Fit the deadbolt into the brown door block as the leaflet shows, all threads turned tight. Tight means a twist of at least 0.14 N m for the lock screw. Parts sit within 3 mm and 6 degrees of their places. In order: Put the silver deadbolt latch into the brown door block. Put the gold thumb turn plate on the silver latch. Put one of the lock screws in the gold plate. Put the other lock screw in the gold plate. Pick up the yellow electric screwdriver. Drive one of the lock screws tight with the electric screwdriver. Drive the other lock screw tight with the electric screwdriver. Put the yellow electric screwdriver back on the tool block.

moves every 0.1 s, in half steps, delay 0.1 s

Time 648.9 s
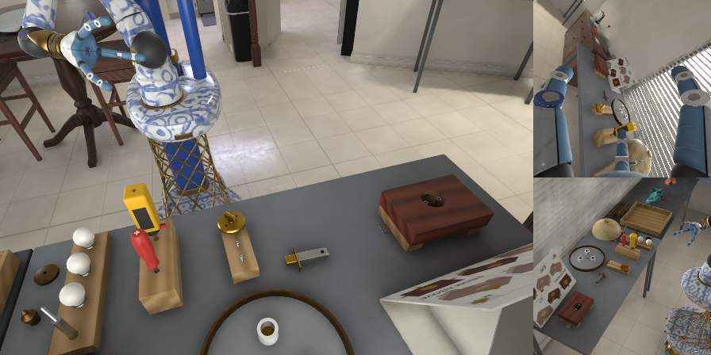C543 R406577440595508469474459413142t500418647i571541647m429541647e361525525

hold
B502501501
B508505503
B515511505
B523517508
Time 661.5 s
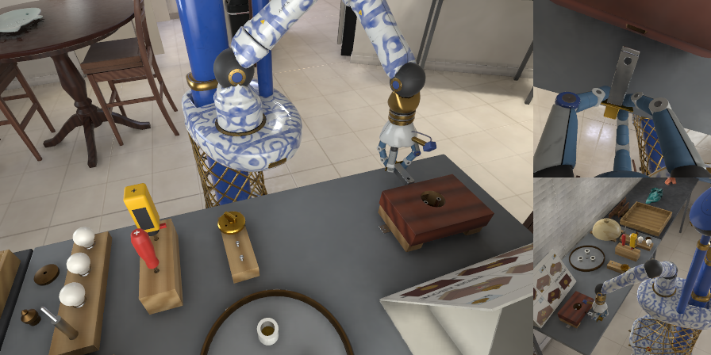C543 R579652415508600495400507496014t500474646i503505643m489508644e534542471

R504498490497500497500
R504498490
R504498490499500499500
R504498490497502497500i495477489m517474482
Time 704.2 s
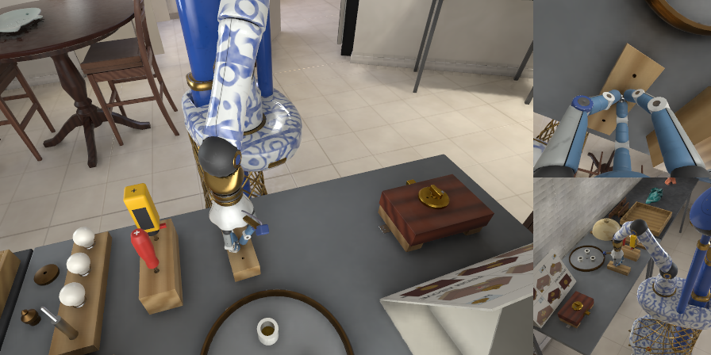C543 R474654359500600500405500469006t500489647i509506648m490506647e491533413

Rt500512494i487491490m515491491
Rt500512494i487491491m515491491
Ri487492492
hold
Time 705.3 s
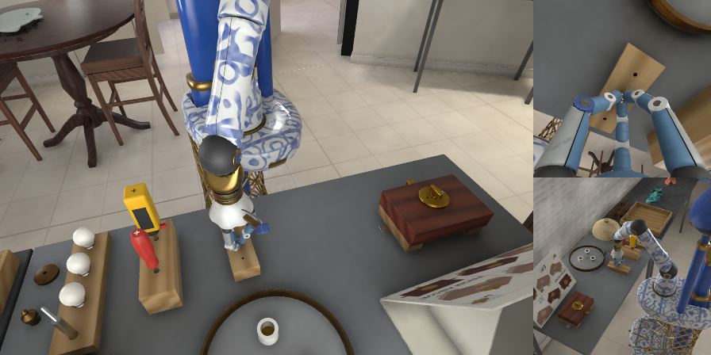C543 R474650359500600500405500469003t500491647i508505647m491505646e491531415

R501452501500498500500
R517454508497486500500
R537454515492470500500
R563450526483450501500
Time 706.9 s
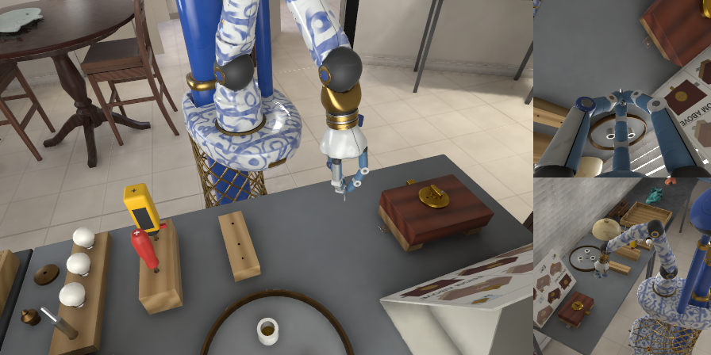C543 R541628373513598483561479424000t500493646i507504646m493502645e494520439

R595508509490418507500
R601510509496418510500
R604508508501420514500
R608506510508422518500
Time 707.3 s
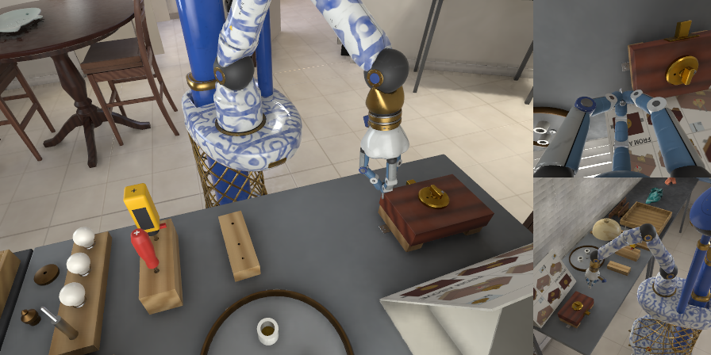C543 R563630375512598488596485475000t500493646i507504646m493502645e504527431

R611502510514426521500
R601498509512438519500t499510494m512496494
R582496508508452512500
R550508505504472504500
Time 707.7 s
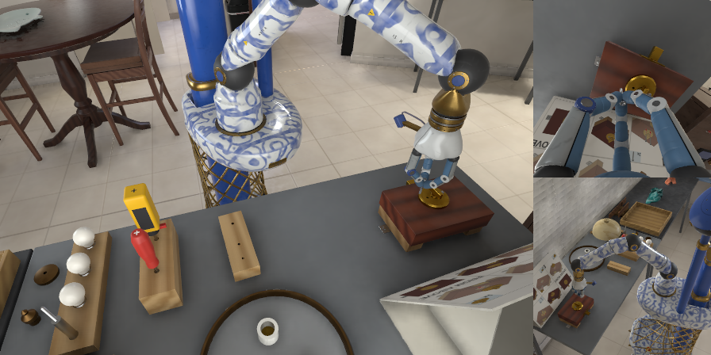C543 R584629378500600499598500522000t500493646i507504646m493503646e520542422

R518520501503490500500
R503516500
R500504500499500499500
R500500500
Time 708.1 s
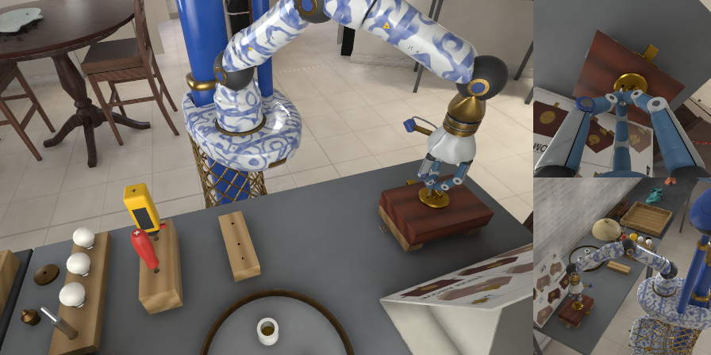C543 R587633378500600500596500526000t500493645i507504646m493503646e523545420

hold
hold
R500502500
R500506503
R502508504
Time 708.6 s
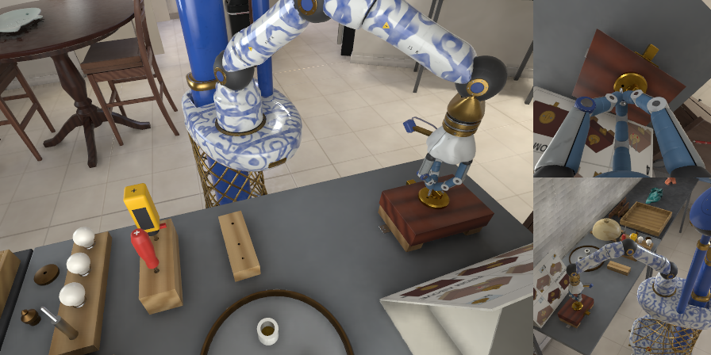C543 R587633378500600500596500526000t500493645i507504646m493503646e523545420

R502508504
R500510503
R501510499
R503510497
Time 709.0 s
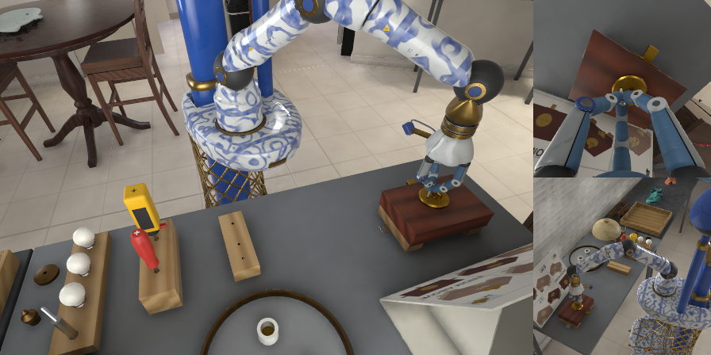C543 R587635379500600500596500526000t500493645i507504646m493503646e523546420

R501508499
R499506499
hold
hold
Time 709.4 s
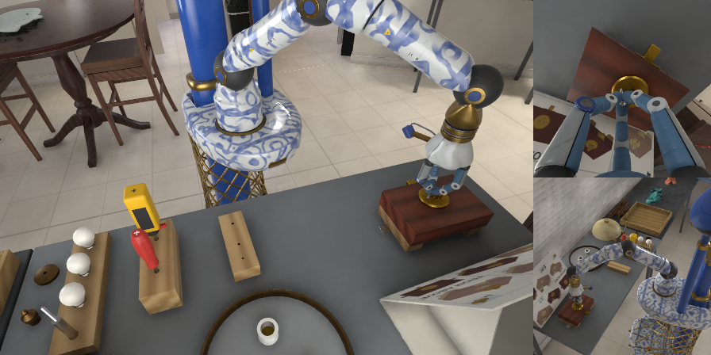C543 R587637378500600500596500526000t500493645i507504646m493503646e524547420

hold
R499498501
R499496501t499507496i492493495m509496495
Rt500502499i497498499m503499499
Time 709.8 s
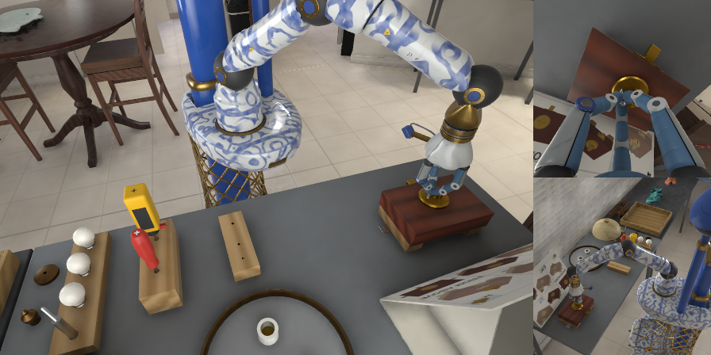C543 R587637378500600500596500526000t500493645i507504646m493503646e523546420

Rt500499500i500501500m499500500
Rt500499500i501501500m499501500
Rt500499499i501501499m499501499
Rt500498499i502501499m498501499
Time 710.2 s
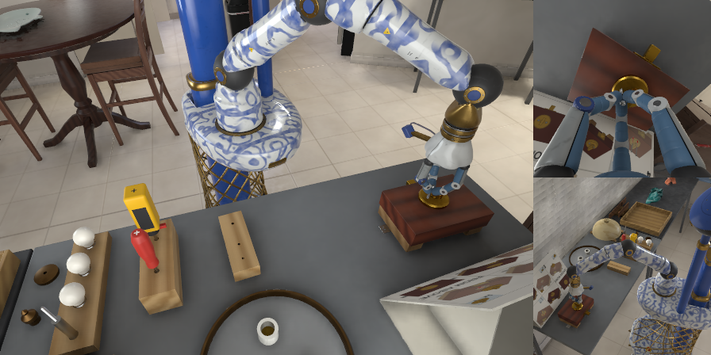C543 R587636378500600500596500526003t500491646i509505647m492504646e523546420

Rt500496500i503501500m497502500
Rt500497500i503501500
Rt500498501m498502501
Rt500498501
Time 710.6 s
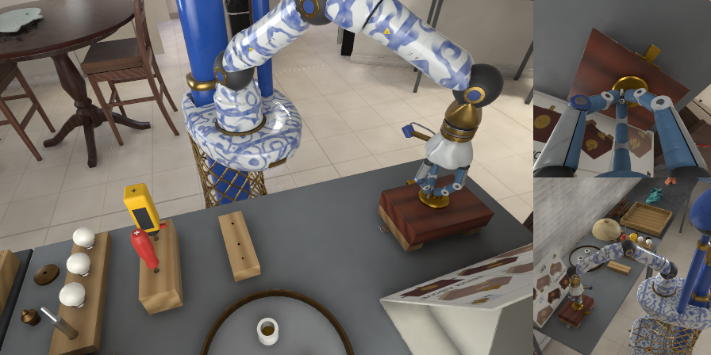C543 R587636378500600500596500526009t500488646i511507646m489506646e523546420

hold
Rm499501500
hold
R499498499t500497500i503502500m497502500
R493486499t500491500i508505500m493504500
R479474497499500499500t500487500i512507500m488507500
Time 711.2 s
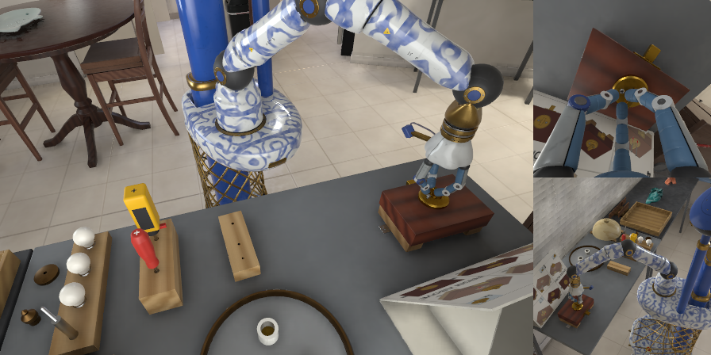C543 R587636378500600500596500526015t500484646i513508646m487508646e523546420

R444470492494500492500t500484500i515508500m485508500
R412472490487500485500t500483500i516509500m484509500
R389470488476500478500t500486500i513507500m487507500
R381470488472502474500m492505500
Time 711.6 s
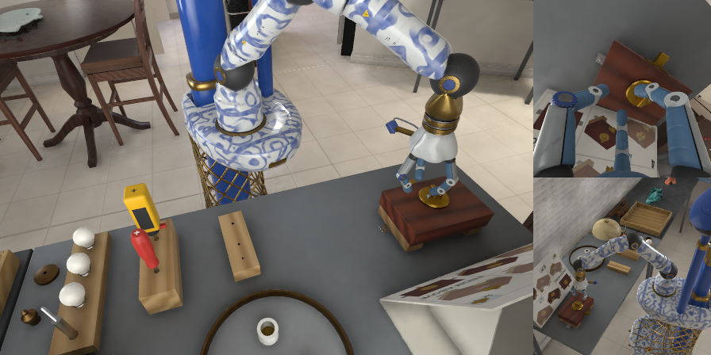C543 R573630376509599492596494527054t500464647i530517646m470517646e506530427

R378470488472502480500
R379472487477502487500
R380474485484502496500
R380472485490500505500
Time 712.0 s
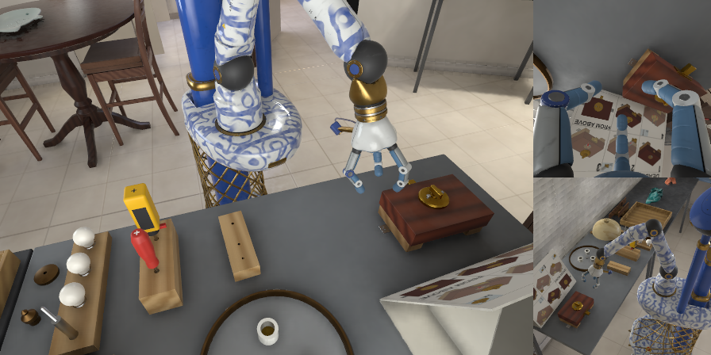C543 R547623373523594473595485528066t500459647i535520646m465520646e486518441

R383472485495500509500
R383472485498502511500
R382472484499504513500
R382472484499502513500
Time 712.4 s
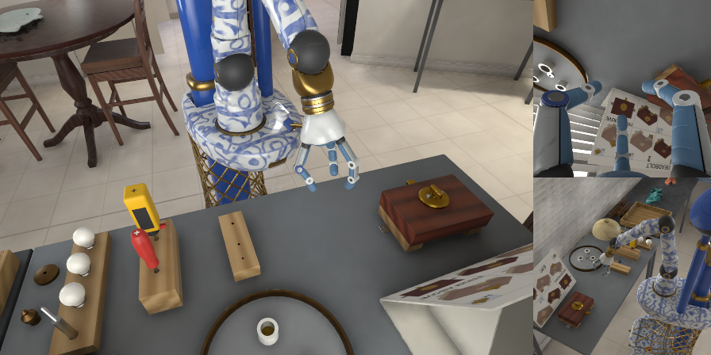C543 R520617369517593468596492528066t500459647i536520646m464520646e477515451

R382474484499502513500
R383474485499502513500
R383474482498502514500
R382474481498502514500
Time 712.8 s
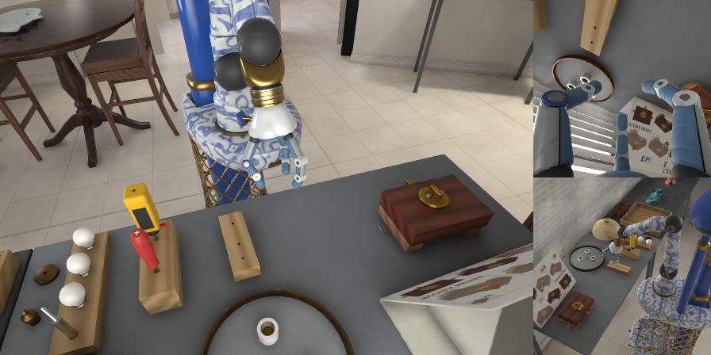C543 R494611366509594466596501527066t500459647i536520646m464520646e473514457

R380474482501502514500
R382476484505502513500
R382476481515502511500
R382476478524502509500
